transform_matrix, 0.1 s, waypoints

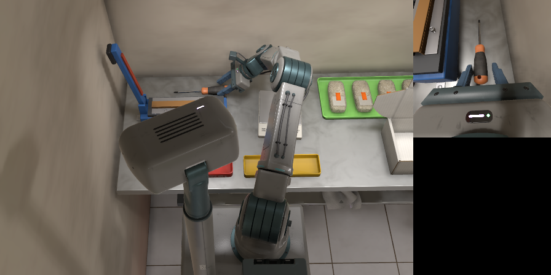R 684 99 879, 0 71 -71, 100 0 1, 46. Base. Camera -448 110 2315, 54 2 -84, 0 -100 -3
matrix: -0.012 1.000 0.005 0.684 0.708 0.005 0.707 0.099 0.706 0.011 -0.708 0.879; gripper: 0.046
base: 0.000 0.000 0.000

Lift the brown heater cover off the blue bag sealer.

matrix: -0.010 1.000 0.003 0.676 0.705 0.005 0.710 0.105 0.710 0.009 -0.705 0.933; gripper: 0.040
